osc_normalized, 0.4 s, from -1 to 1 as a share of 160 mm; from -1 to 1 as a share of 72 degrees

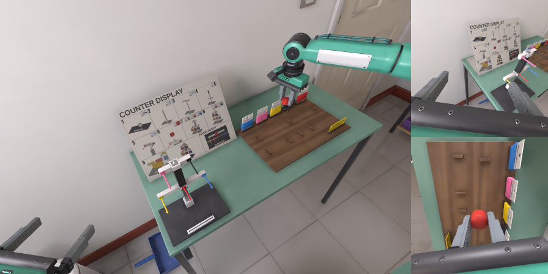R 691 -347 965, 0 -1 -100, 97 26 0, 29. L 480 409 1101, 79 -46 -40, -53 -84 -9, 110. Base. Camera 196 164 1515, 64 -21 -74, -42 -90 -11

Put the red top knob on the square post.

[-0.171, 0.662, 0.264, -0.003, 0.000, 0.369, 1.00, 0.000, 0.002, -0.001, 0.000, 0.000, 0.000, -1.00, 0.000, 0.000, 0.000]
